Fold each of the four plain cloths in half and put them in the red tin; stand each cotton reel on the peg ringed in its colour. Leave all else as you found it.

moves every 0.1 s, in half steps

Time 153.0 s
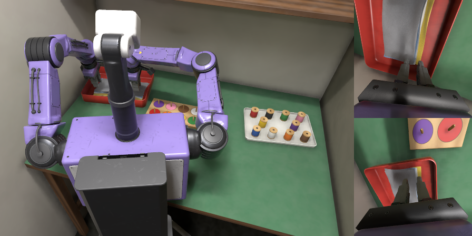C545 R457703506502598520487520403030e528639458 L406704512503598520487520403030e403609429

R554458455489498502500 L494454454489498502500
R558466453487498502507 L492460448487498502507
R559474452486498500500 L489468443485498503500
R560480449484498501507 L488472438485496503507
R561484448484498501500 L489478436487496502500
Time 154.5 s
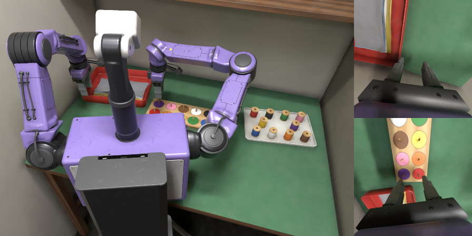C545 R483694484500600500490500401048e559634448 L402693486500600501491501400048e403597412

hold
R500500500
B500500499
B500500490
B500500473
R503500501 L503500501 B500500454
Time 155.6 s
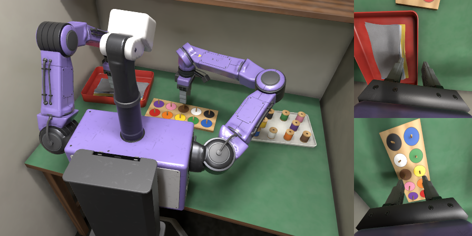C545 R514694476499600500465500407048e577634424 L436693499500600501465501406048e416597427

L497500499 B500500480
R497500502 L496500501
R494500502 L493500500
Le489502502
hold
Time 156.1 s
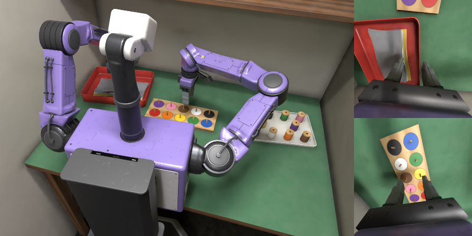C545 R515694475500600500463500407048e579634420 L438693500500600501464501407048e418597429

hold
hold
hold
R505500497500502500500 L497500499
R513500494500504500500 L496500498
R527498490500506500500 L492500498
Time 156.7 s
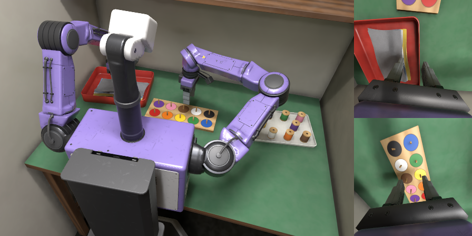C545 R517694475500600500461500408048e580634420 L437693499500600501464501407048e417597429

R537498488500510500500 L489500498500498500500
R550496482500514500500 L486500497
R562496478500516500500 L483500497
R575496472500520500500 L478500495500498500500
R586496470499522498500 L475500495
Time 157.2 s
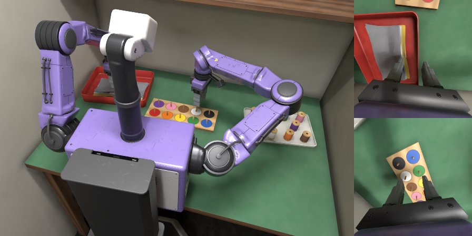C545 R530693471499600501451500413048e588635412 L434693499500600501465501406048e415596428

R591498467499526498500 L472500494500498500500
R592496466499526498500 L472502494500498500500
R594498465500526500500 L472502494
R593498468500524500500 L472502494500498500500
R595500466499524498500 L472500494500498500500
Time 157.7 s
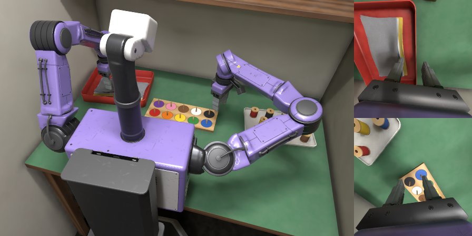C545 R550693463499600501435500424048e598639396 L428694497501600501466501406048e412596427

R593500468497526499500 L472500494
R593502468499526498500 L471500495498496501500
R592506466499526498500 L472502494
R594508465499526498500 L472502494
R595512466499526498500 L472502494500498500500
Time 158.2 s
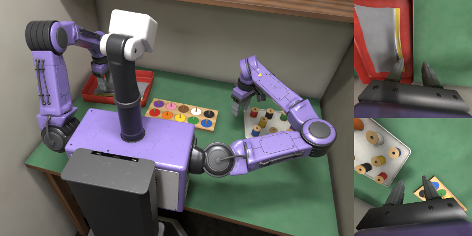C545 R571694456499600501421500438048e604646380 L421694496500600500468500405048e410595426

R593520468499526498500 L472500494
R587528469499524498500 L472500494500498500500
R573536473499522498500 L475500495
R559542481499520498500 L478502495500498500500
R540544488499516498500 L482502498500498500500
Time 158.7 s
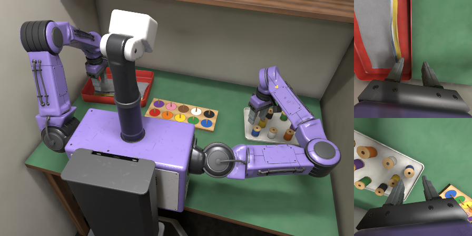C545 R588701450499600500412500453048e606655369 L416694495501600500469500405048e407595424

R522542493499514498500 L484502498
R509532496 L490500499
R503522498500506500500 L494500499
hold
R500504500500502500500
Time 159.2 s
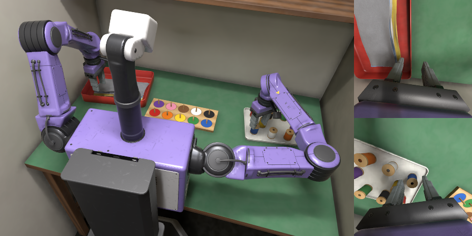C545 R590707450500600500409500458048e606657367 L414694495500600500470500405048e406595424

hold
hold
hold
R499500503500496500500
R499500506500492500500
R498500511500484500500
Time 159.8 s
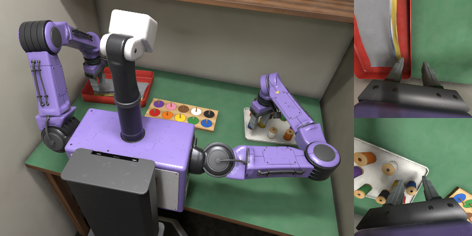C545 R590707450500600500410500456048e606657368 L414694495500600500470500405048e406595424

R498500516500478500500
R497500521500468500500
R496502524500462500500
R496502527500458500500
R496504527500458500500
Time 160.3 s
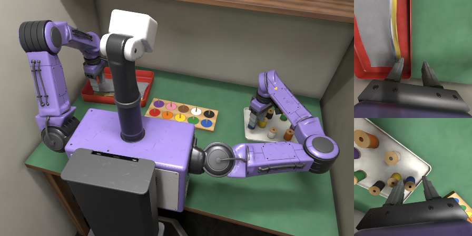C545 R589707455500600500423500436048e605654372 L414694495500600500470500405048e406595424

R496504527500458500500
R496504527500460500500
R498506523502464499500
R498508518500470500500
R499508510500480500500
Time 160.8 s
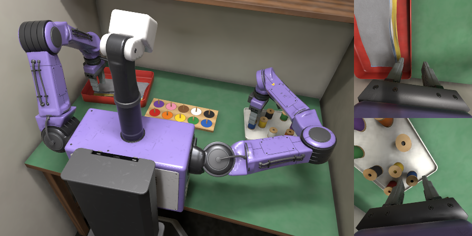C545 R588709460500600500445500417048e605650378 L414694495500600500470500405048e406595424

R499506506500488500500
hold
hold
hold
R500502500501486502500
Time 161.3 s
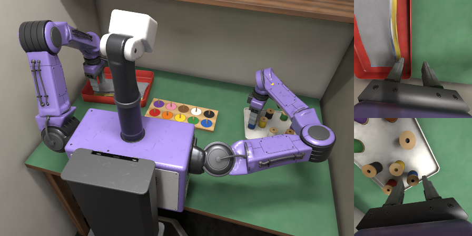C545 R588709461500600500449500414048e605650379 L414694495500600500470500405048e406595424

R500504500501472502500
R499504498500462500500
R499504498502462499500
R499504498502462499500
R500506500500464500500
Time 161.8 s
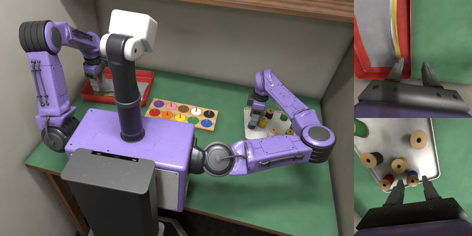C545 R588710461500600501475501403048e605650378 L414694495500600500470500405048e406595424

R502508499500476500500
R500512500
R500522500
R500528500500500500500
R500530500
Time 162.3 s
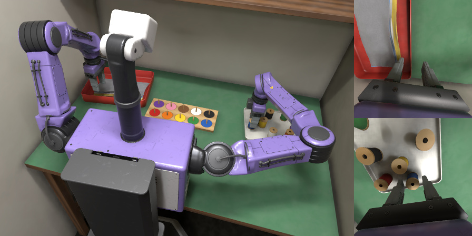C545 R588715461500600500483500401048e605651379 L414694495500600500470500405048e406595424

R500524500
R500518500
R500510500
hold
hold
hold
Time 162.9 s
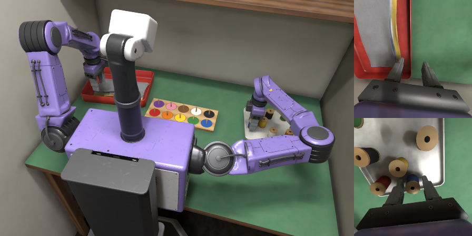C545 R588718461500600500483500402048e605652379 L414694495500600500470500405048e406595424

R500500500500500500490
hold
hold
hold
R499500498500500500484
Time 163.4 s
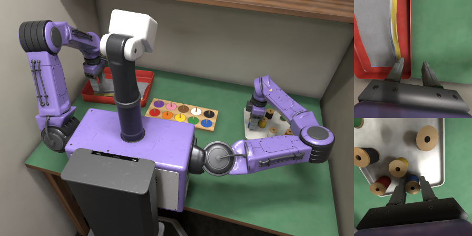C545 R588718461500600500483500402034e605652379 L414694495500600500470500405048e406595424

hold
hold
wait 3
R500492500
R500484500
R500472500
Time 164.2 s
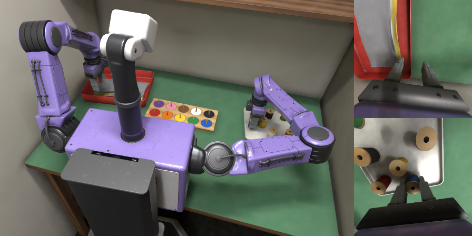C545 R588716461500600500483500402033e605651379 L414694495500600500470500405048e406595424

R498460501
R494446502
R487434502
R468426502500502500500
R450424504500504500500
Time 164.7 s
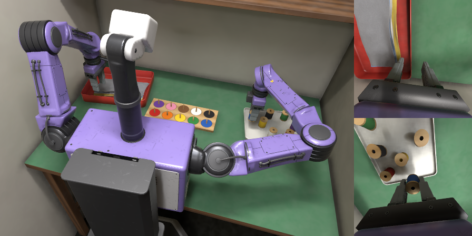C545 R585703461500600501482501402033e604649378 L414694495500600500470500405048e406595424

R430432503
R417446504498504501500
R406462506498506501500e488474537
R402474507498506501500e485474543
R400486508500506500500e485478546
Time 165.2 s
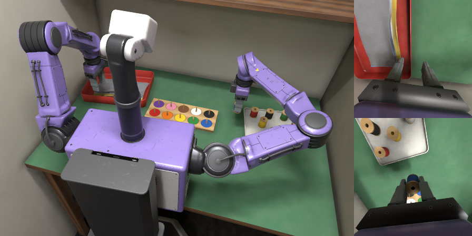C545 R566693462500600500478500402033e602642385 L414694495500600500470500405048e406595424

R399494506500504500500
R397504507501506502500
R399512506
R409522507499504503500
R422530505
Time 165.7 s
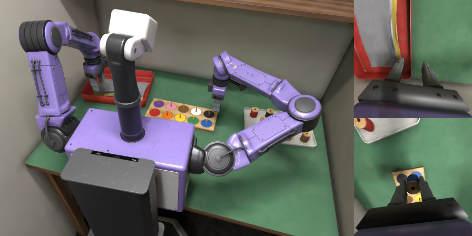C545 R544695463501600500475500403033e597638397 L414694495500600500470500405048e406594424

R443540504
R462546504501502502500
R479544501
R491538501
R497528499
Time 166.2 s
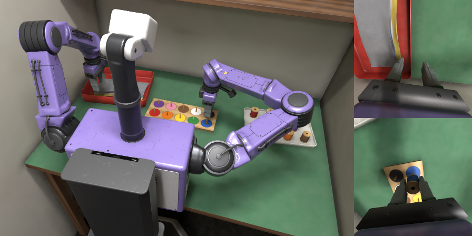C545 R537704464500600500474500404033e595639403 L414694495500600500470500405048e406594424

R500518500
R500510500
hold
hold
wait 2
R500502500
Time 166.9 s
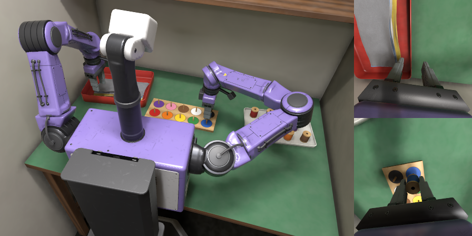C545 R537706464500600500474500404033e595640403 L414694495500600500470500405048e406594424

R499506498
R501510497
R501510497
R500510500
R500510500
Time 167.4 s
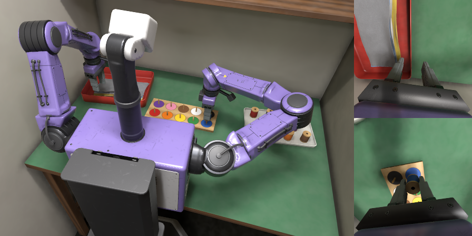C545 R537708464500600500474500404033e595641404 L414694495500600500470500405048e406594424

R500510500
R500510500
R500510500
R500512500
R500512500
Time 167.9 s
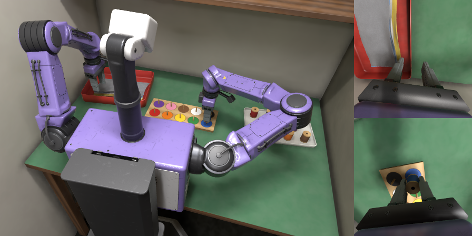C545 R537710464500600500474500404033e595642404 L414694495500600500470500405048e406594424

R500512500
R500512500
R500512500
R500512500
R500512500
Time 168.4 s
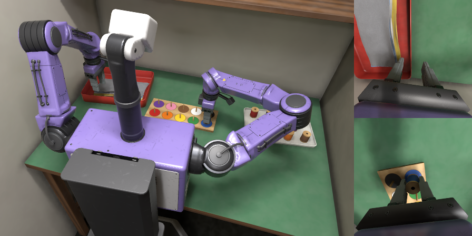C545 R537713464500600500474500404033e595643405 L414694495500600500470500405048e406594424

R500512500
R500510500
R500508500
R500508500
hold
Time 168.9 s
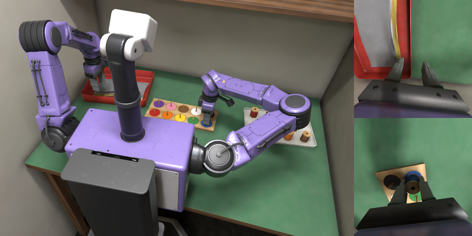C545 R537715464500600500474500404033e595644405 L414694495500600500470500405048e406594424

R499506498
hold
R500500500
hold
hold
hold
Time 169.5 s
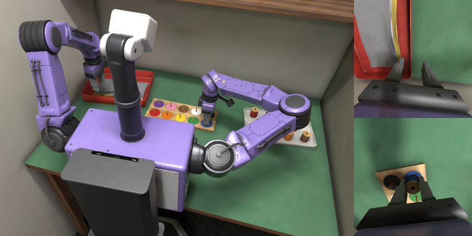C545 R537715464500600500474500404033e595644405 L414694495500600500470500405048e406595424

hold
hold
R500500500500500500510
hold
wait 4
R499494498
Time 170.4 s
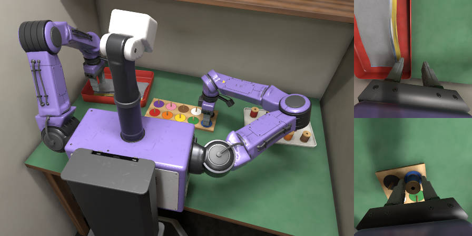C545 R537715464500600500474500404043e595644405 L414694495500600500470500405048e406594424

R499484498
R500472500
R502460499
R511448498
R520440494
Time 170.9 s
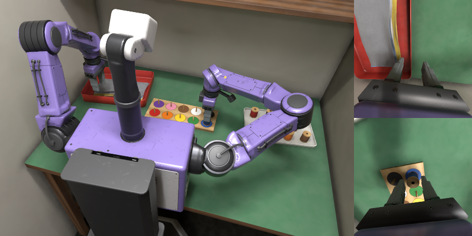C545 R538707463500600500474500404043e595641403 L414694495500600500470500405048e406594424

R543440489500504500500
R567448482500508500505
R587462479499512498500
R595476476499516498500
R599486476499520498500
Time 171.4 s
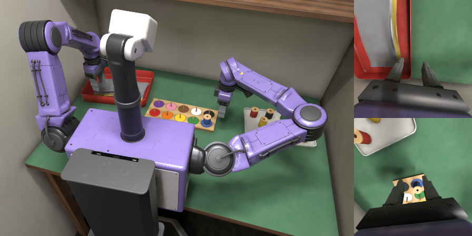C545 R554698460500600500466500406048e600641391 L414694495500600500470500405048e406595424

R599494476499522498500
R602498476499522498500
R601502475499520498500
R602504476499520498500
R601508475499522498500
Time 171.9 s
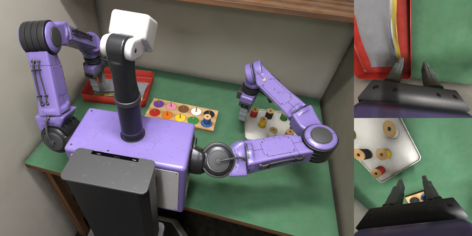C545 R576698455500600500452500412048e604648377 L414694495500600500470500405048e406595424

R602510476499522498500
R599514476499522498500
R599518476499522498500
R597524477499520498500
R588528478499516498500
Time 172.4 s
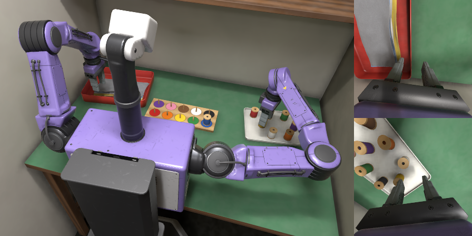C545 R598701450499600500438500421048e606656367 L414694495500600500470500405048e406595424

R574530482501510497500
R553534487501506497500
R533534493
R517528496
R508520497
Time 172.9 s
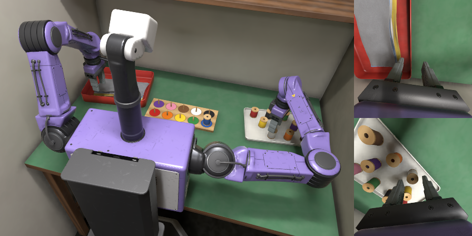C545 R607708447500600500436501423048e605660364 L414694495500600500470500405048e406594424

R502512499
hold
hold
hold
R500504500
R503508501
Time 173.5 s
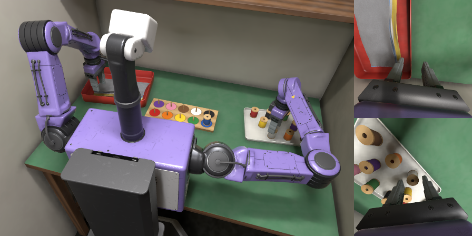C545 R607709447501600500436501424048e605661363 L414694495500600500470500405048e406594424

R502518499
R500524500
R500528500
R500528500498500501500
R500526500
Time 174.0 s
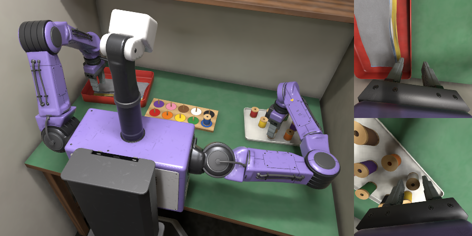C545 R608715447500600500436500424048e605661363 L414694495500600500470500405048e406594424

R500522500
R500514500
R500508500
hold
R500502500
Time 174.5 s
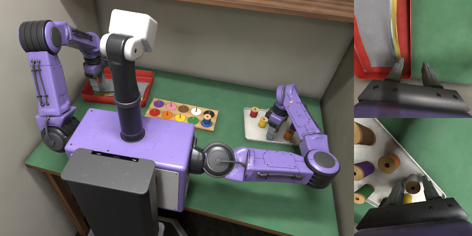C545 R608718447500600499436500424048e605661364 L414694495500600500470500405048e406594424

hold
R500500500501500502492
hold
hold
hold
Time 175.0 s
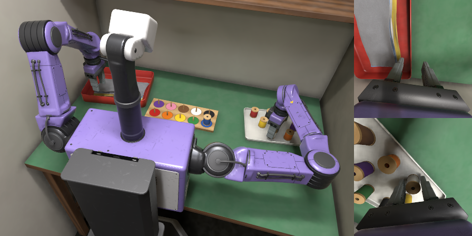C545 R608718447499600500436500424040e605661364 L414694495500600500470500405048e406594424

R500500500499500498482
hold
hold
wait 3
R500494500
R500484500
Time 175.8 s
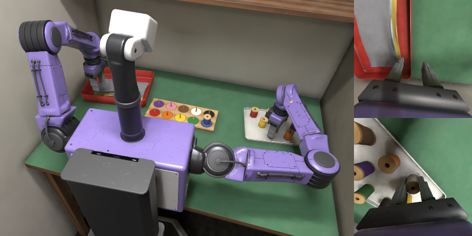C545 R608718447500600499436500424032e605661364 L414694495500600500470500405048e406594424

R500470500
R497458499
R492444503
R483434507
R462430518500496500500
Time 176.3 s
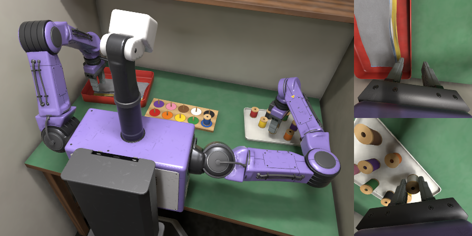C545 R607708448500600500435500424032e605660364 L414694495500600500470500405048e406594424

R439434528500492500500
R419448536500486500500
R409460540500484500500
R403474542501482502500
R403482542501482502500
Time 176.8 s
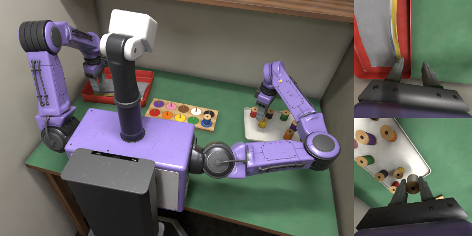C545 R590697455501600499443500418032e605650373 L414694495500600500470500405048e406594424

R401488543501482502500
R403490545501482502500
R401494546501482502500e481468570
R400496544501482502500
R400500544501482502500
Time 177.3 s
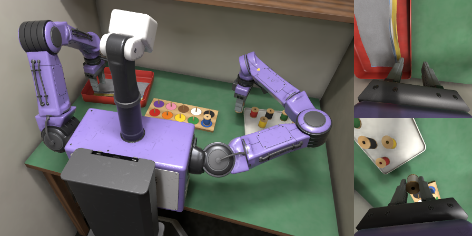C545 R568694465501600499455500411032e601642388 L414694495500600500470500405048e406594424

R400500544501482502500
R401504546501482502500
R401506546501482502500
R401510546501482502500
R403512545501482502500
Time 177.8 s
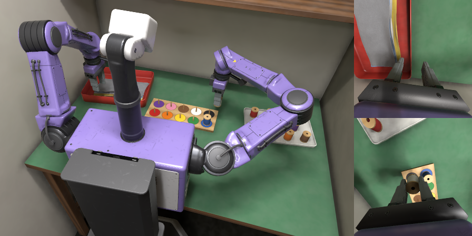C545 R546695474501600499468500405032e592636405 L414694495500600500470500405048e406594424

R409516540501488502500
R419520536
R434526531503498501500
R449530524
R467534515
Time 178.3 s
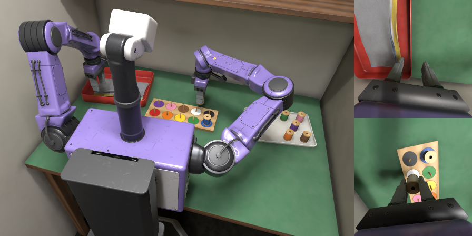C545 R529700482501600500473500404032e583636418 L414694495500600500470500405048e406594424

R482532509501500502500
R493526504
R498518504
R500510500
hold
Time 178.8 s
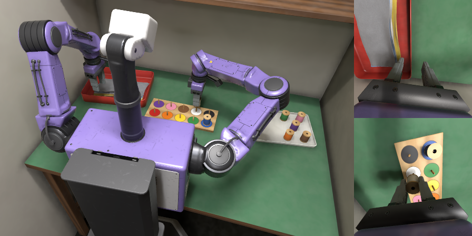C545 R526705483500600500473500404032e581638420 L414694495500600500470500405048e406594424

hold
hold
R500502500
R499506498
R499510498
R499510498
